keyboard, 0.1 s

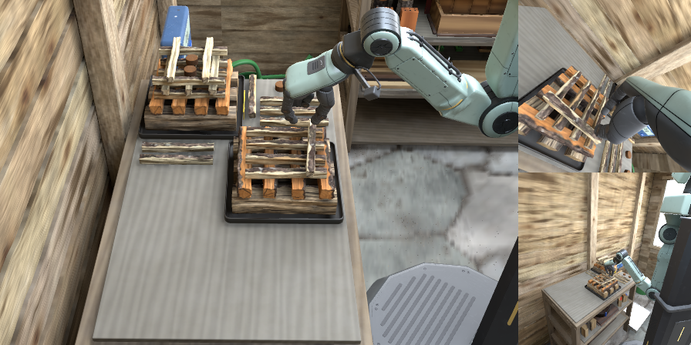R 101 842 1059, 0 98 22, -100 -1 4, 12, tips 20 33 149, 21 79 150, 8 51 86, -13 48 79. Base. Camera 1015, 1 69 73, 100 -1 0

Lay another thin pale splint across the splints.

> a7 f2 w19 k1 middle 0 1 1
